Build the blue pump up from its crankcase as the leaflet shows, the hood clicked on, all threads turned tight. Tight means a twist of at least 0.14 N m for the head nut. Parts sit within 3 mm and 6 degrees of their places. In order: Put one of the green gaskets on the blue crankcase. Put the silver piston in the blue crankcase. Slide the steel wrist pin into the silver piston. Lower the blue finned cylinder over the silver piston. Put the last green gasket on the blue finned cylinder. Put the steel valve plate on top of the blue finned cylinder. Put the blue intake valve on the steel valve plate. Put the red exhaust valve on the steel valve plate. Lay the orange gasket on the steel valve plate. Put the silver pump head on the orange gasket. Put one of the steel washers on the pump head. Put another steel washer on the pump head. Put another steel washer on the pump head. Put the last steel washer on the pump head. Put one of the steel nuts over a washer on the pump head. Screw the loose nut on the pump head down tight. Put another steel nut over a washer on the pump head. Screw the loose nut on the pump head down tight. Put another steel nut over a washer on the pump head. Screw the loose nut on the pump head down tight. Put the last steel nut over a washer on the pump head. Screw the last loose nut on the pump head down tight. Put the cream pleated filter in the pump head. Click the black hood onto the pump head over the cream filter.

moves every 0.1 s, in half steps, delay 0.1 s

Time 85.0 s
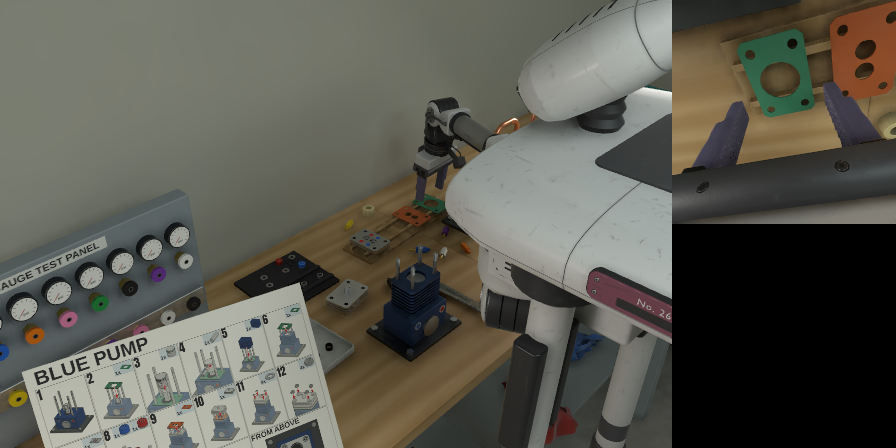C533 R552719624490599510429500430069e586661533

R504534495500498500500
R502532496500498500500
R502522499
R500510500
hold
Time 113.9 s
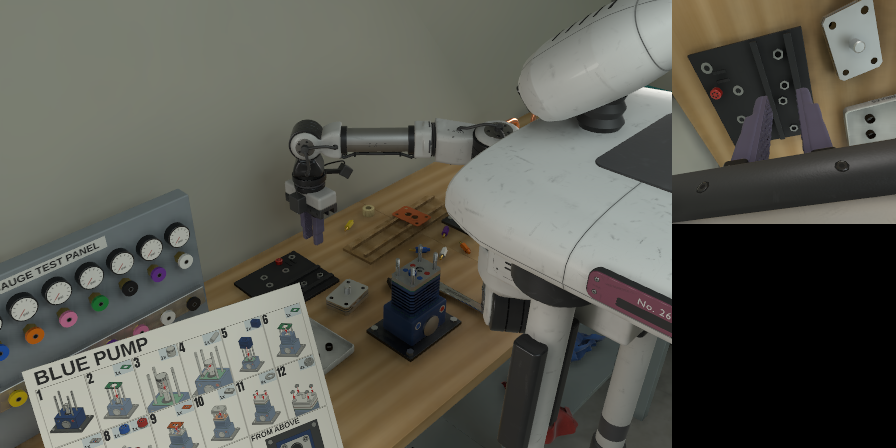C533 R478702551500600499568499427024e570644534

R421556566
R428554559
R440548551502500499500
R462542533
R480534517
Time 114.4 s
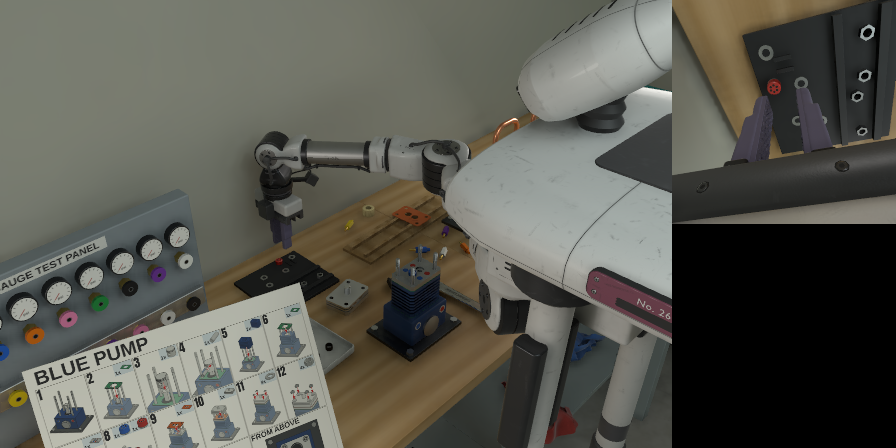C533 R460714565500600499568499426024e547653534

R494522506
hold
hold
hold
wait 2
R500502500
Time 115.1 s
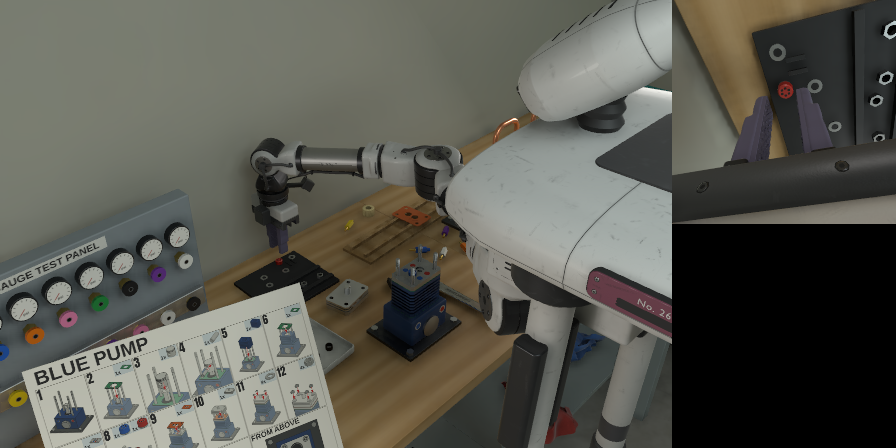C533 R459718566500600500568500426024e543655534

hold
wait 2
R499510498
R498520497
R497532495
R495536496
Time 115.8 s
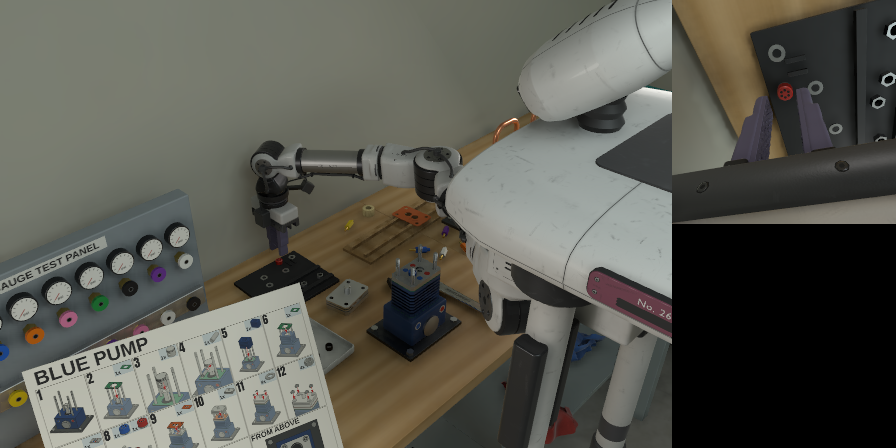C533 R459720566500600500568500426024e543656534

R496532498
R500524500
hold
R500504500
hold
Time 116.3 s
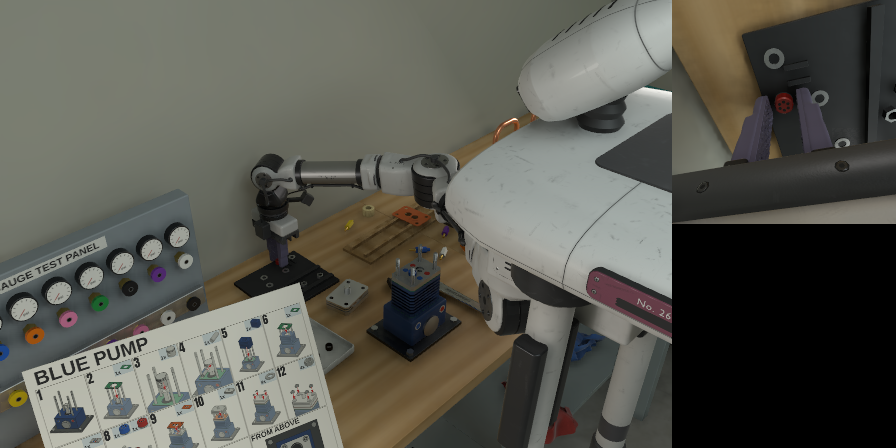C533 R458727566500600500568500426024e543660534

R500500500500500500486
hold
hold
hold
hold
hold
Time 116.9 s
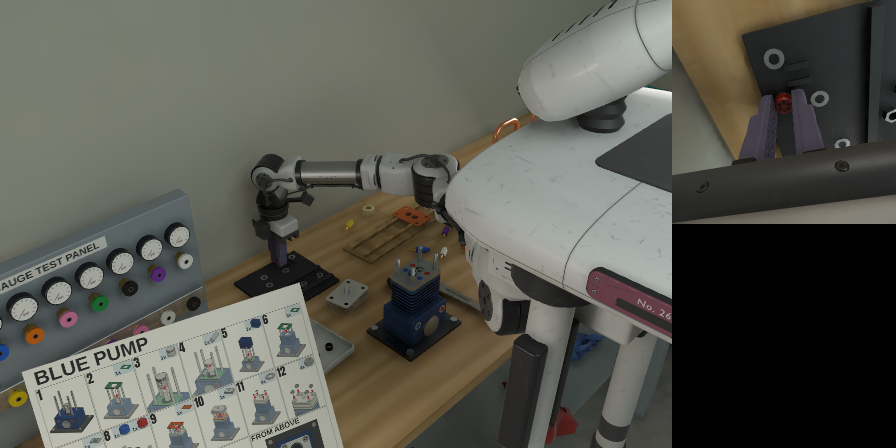C533 R458727566500600500568500426015e543660534

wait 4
R500488500
R502476499
R511460491
R526450481
R547442466
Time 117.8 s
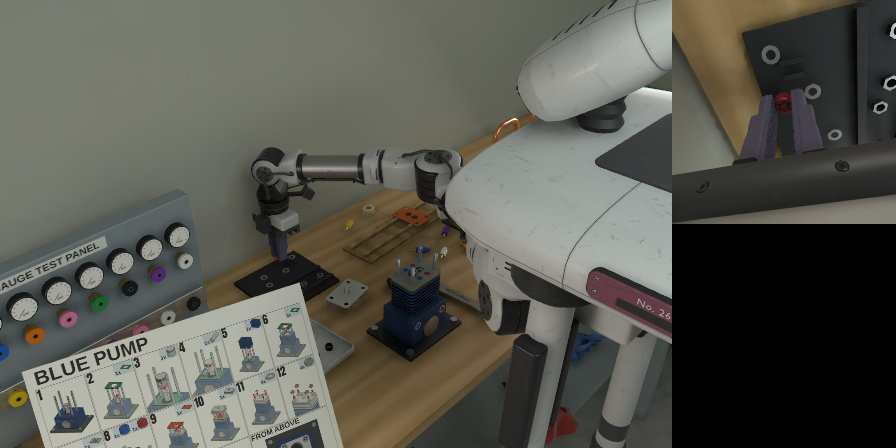C533 R460721564500600500568500427015e544657534

R563440454
R574440445
R577440443
R579440444
R579438444
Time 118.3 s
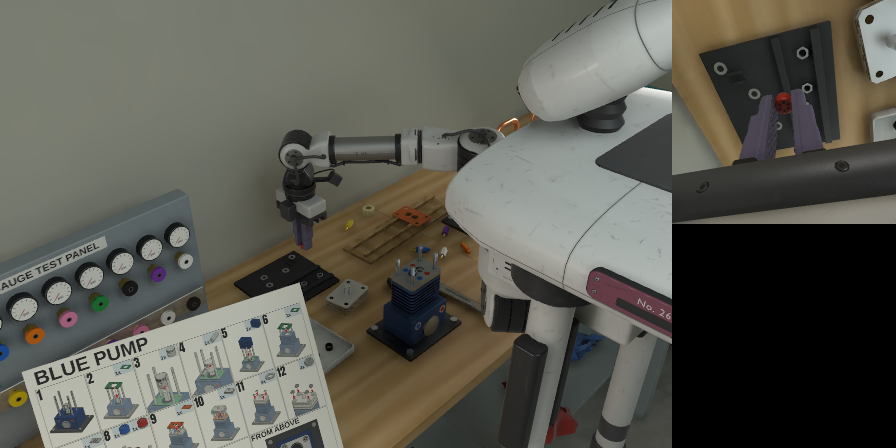C533 R476706552500600501568500427015e563647535

R579438444
R577440443
R577440443
R577440443
R579438444
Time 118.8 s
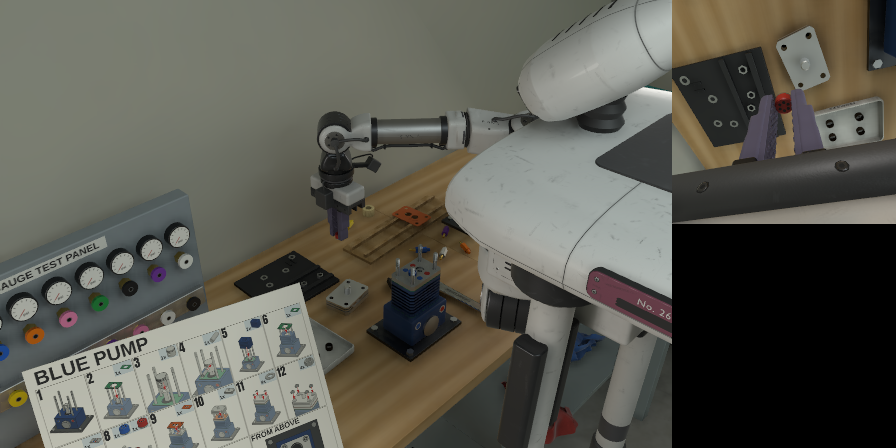C533 R496691538500600501568500427015e584638531

R579440444
R580442443
R581446441
R583454440
R584468439
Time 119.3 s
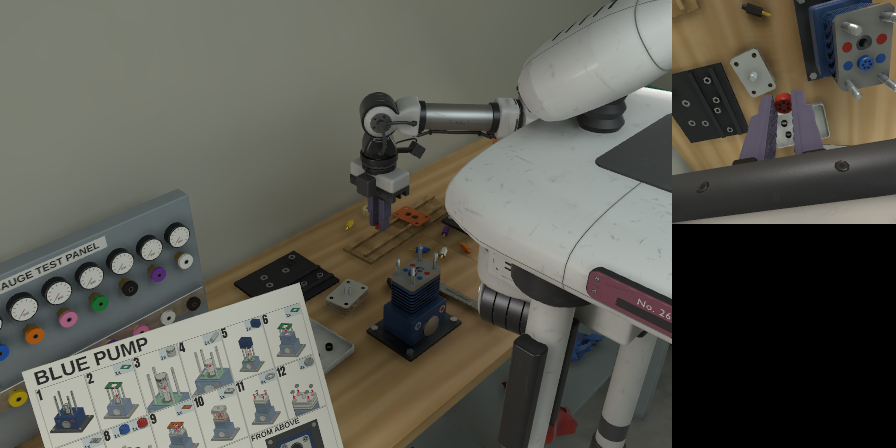C533 R516677524500600501568500427015e604631521

R579502442
R569536448
R544562465
R523568484
R507556493498498501500
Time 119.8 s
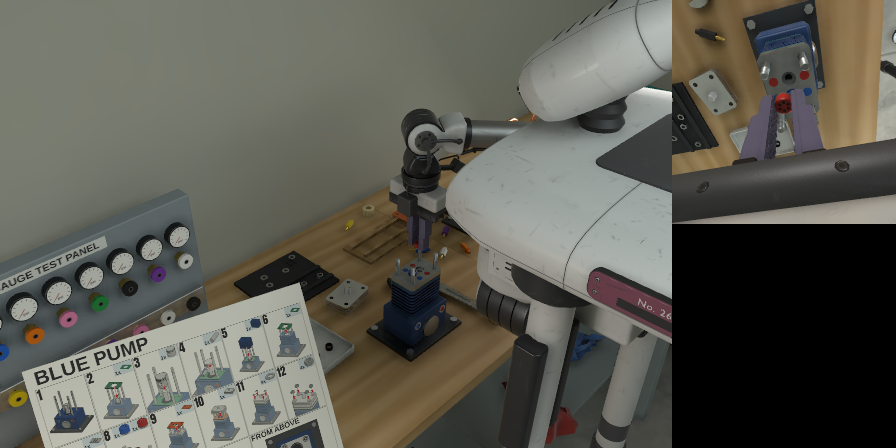C533 R533683512501600500568500427015e622635510

R502538496
R500520500
R500508500
hold
hold
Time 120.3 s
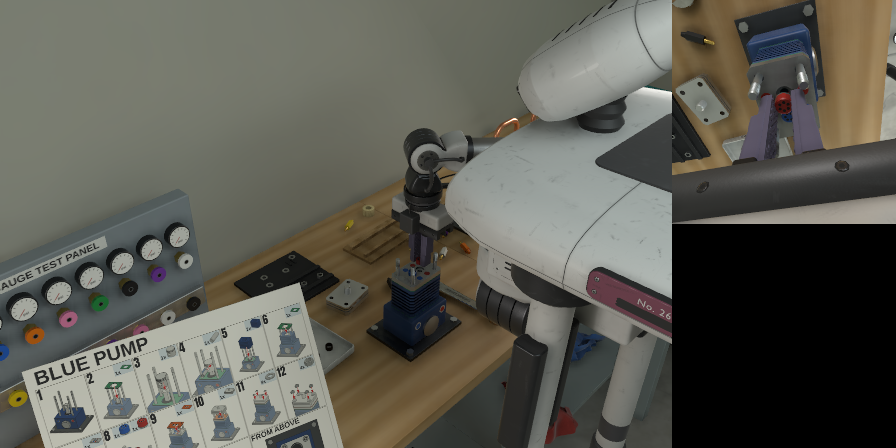C533 R533690512501600500569499427015e623640510

hold
R500502500
R500506500500502500500
R500510500
R500510500
R500512500
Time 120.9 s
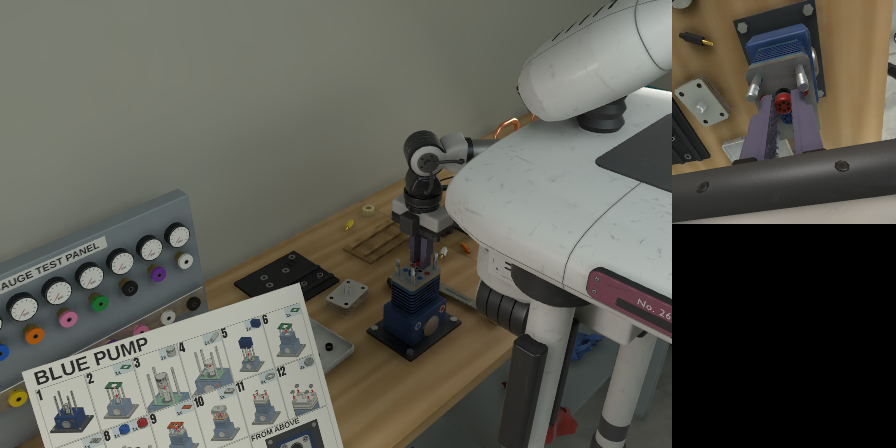C533 R533691512501600500568499427015e623641510

R500512500
R500512500
R498510501
R500508500
R500504500
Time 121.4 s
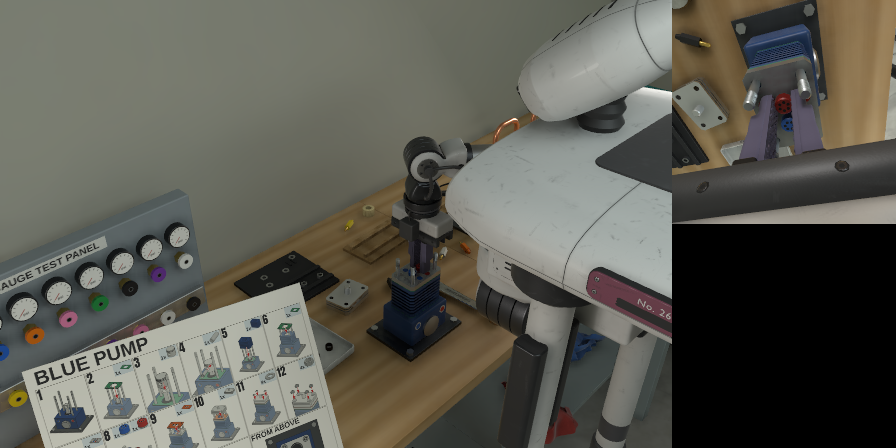C533 R533694512501600500568499427015e623642510

hold
hold
R500502500500500500510
R500502500500500500509
hold
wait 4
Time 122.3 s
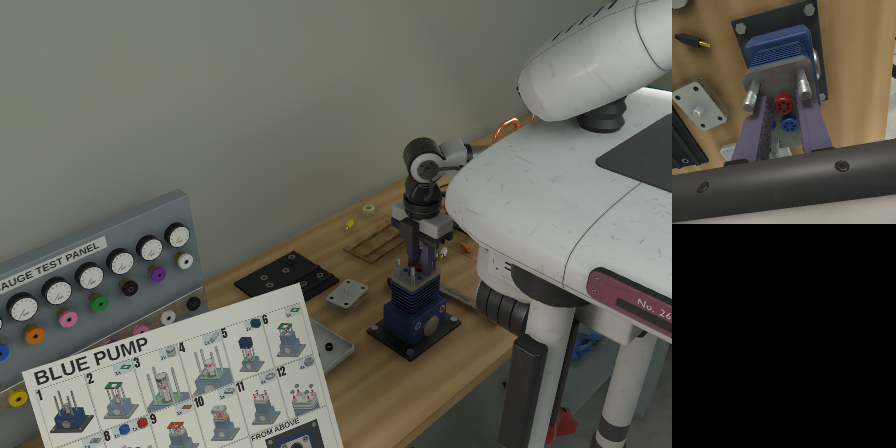C533 R533695512500600500568500427024e624642510

hold
R500488500
R500472500
R501448502
R501432506500500500506
R502420522
R502422546500500500514
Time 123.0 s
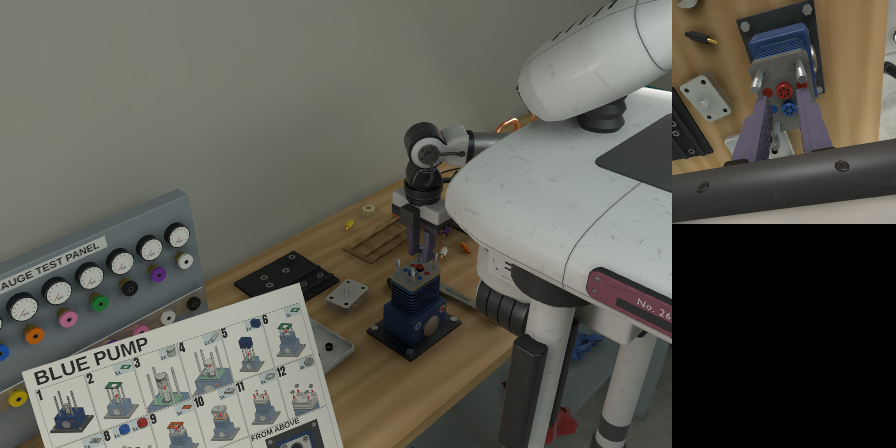C533 R533685512500600500568500427024e623638509

R503456573
R504500594499498498522
R505534603e490510514
R506546605502498499508e491498508
R506550602e488506512
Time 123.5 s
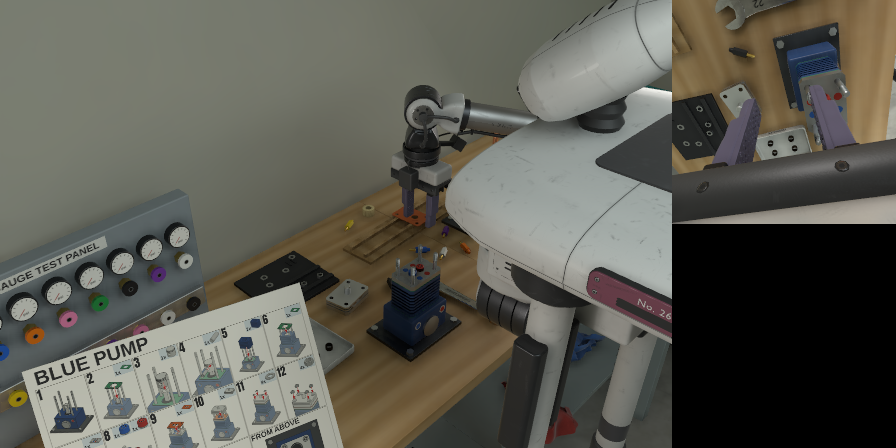C533 R534678530501600499569499427046e621637511

R506550602503498501507e487524520
R505554603e481532526
R505552603500498500508
R505552600
R505552600503500501508
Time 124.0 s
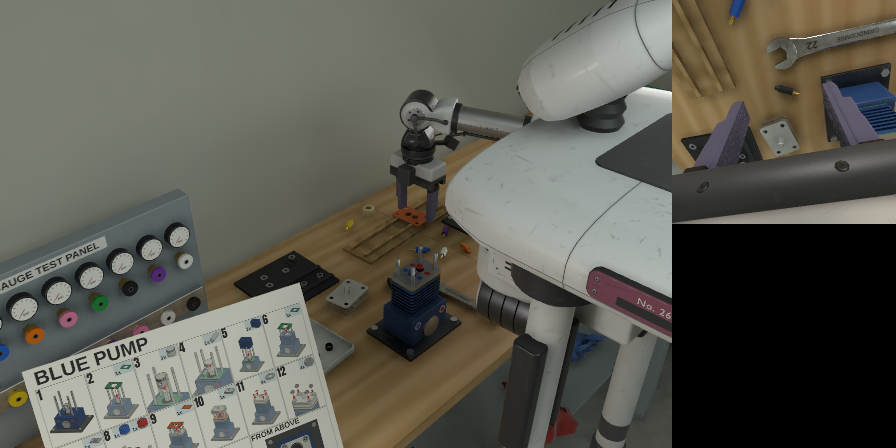C533 R535690556500600499569499428069e616641516

R506554602503500501500
R505552603502498499508
R505552603
R504552601503498501508
R505554600503498501500
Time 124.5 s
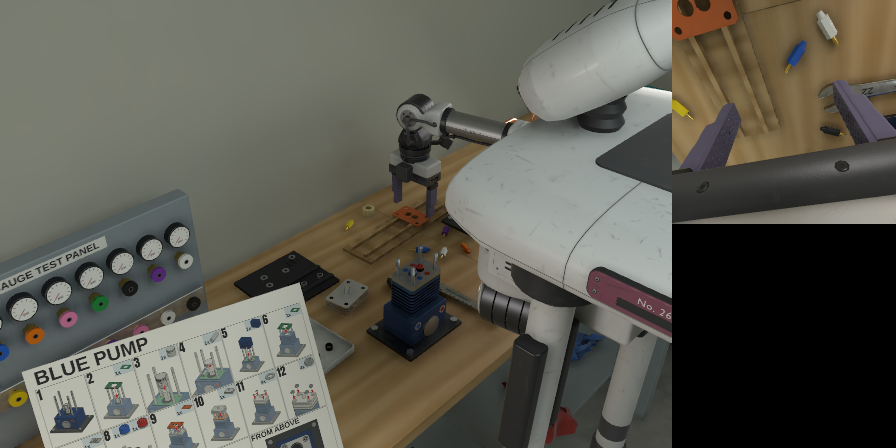C533 R537702581501600499570499429085e606649524

R507552599502498499504
R504548587
R503542573
R501536547
R500530523
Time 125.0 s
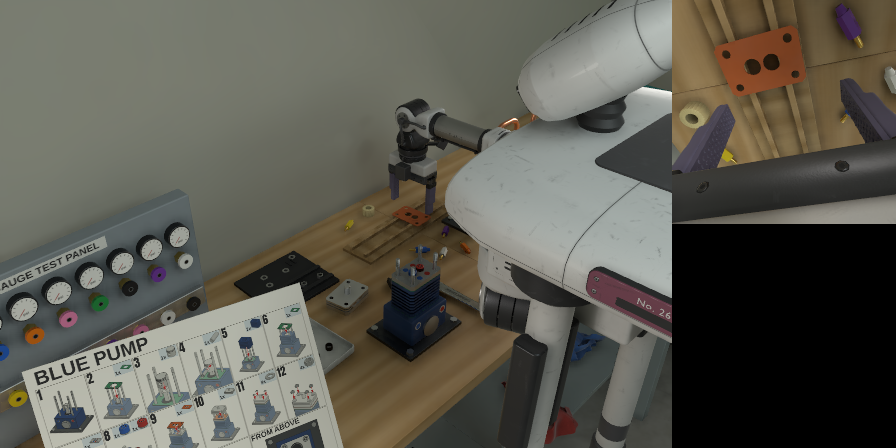C533 R538714604500600499571499429097e592656531

R500520507
hold
hold
hold
R501508506
